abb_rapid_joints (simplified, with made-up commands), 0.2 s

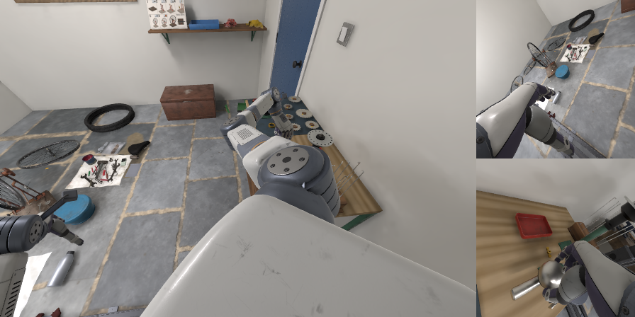R joints 58 36 93 56 -96 -97 102, 190 -745 103, 0 0 -100, -96 28 0, 37, tips 14 11 125, 15 81 125, 6 44 75, -9 40 66, -21 39 60. L joints 47 15 -49 91 17 -87 48, 622 50 144, 0 0 -100, -100 0 0, 96, tips 15 12 123, 21 -106 124, 4 -106 125, -13 -107 122, -28 -104 102. Torso joints 774. Base. Head -61 49. Camera 87 -69 663, 32 -58 -75, -88 -48 0
T_ROB_R: MoveAbsJ [58.2,35.5,93.0,56.4,-96.3,-97.1,101.5], v10, fine, tool0;
T_ROB_R: g_MoveTo 36.6;
T_ROB_R: Set_thumb [14.3,11.0,124.5];
T_ROB_R: Set_index [15.2,81.4,125.4];
T_ROB_R: Set_middle [6.3,43.8,74.6];
T_ROB_R: Set_ring [-9.5,40.5,66.2];
T_ROB_R: Set_little [-20.9,39.2,59.6];
T_ROB_L: MoveAbsJ [46.9,14.8,-49.4,91.4,17.2,-86.8,47.9], v10, fine, tool0;
T_ROB_L: g_MoveTo 96.0;
T_ROB_L: Set_thumb [15.0,12.0,123.1];
T_ROB_L: Set_index [21.1,-105.6,124.2];
T_ROB_L: Set_middle [4.0,-106.2,125.3];
T_ROB_L: Set_ring [-12.6,-106.9,121.5];
T_ROB_L: Set_little [-28.2,-104.4,102.2];
Set_torso [774.2];
Set_base [0.0,0.0,0.0];
Set_head [-61.2,48.7];

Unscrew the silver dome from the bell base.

T_ROB_R: MoveAbsJ [57.0,31.2,91.5,63.6,-94.6,-91.4,89.1], v150, fine, tool0;
T_ROB_R: g_MoveTo 20.4;
T_ROB_R: Set_thumb [16.3,21.0,123.5];
T_ROB_R: Set_index [16.2,70.4,124.4];
T_ROB_R: Set_middle [6.3,43.8,71.6];
T_ROB_R: Set_ring [-10.5,40.5,63.2];
T_ROB_R: Set_little [-20.9,39.2,57.6];
T_ROB_L: MoveAbsJ [46.9,14.8,-49.4,91.3,17.2,-86.8,47.8], v10, fine, tool0;
Set_base [-0.1,-0.1,0.0];
Set_head [-61.1,48.7];
